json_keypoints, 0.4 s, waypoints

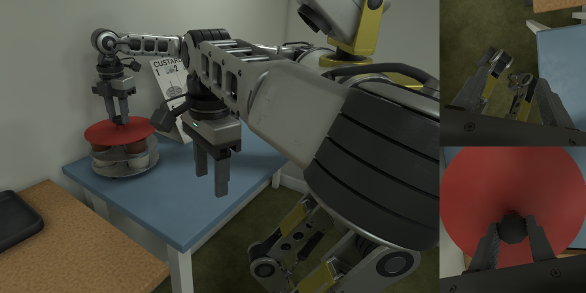R 586 -171 148, 0 0 -100, -92 39 0, 33. L 322 196 182, 0 0 -100, 48 -88 0, 60. Base. Camera 317 615 463, -2 -89 -46, -100 3 0
{"right": {"points": [585.9, -171.4, 268.3, 610.5, -181.6, 148.3, 561.8, -161.2, 148.2]}, "left": {"points": [322.3, 196.6, 302.4, 341.1, 161.2, 182.5, 302.9, 230.9, 182.3]}, "base": [0.0, 0.0, 0.000]}

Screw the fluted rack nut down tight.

{"right": {"points": [585.8, -171.4, 268.4, 618.7, -185.1, 148.4, 553.4, -157.7, 148.3]}}
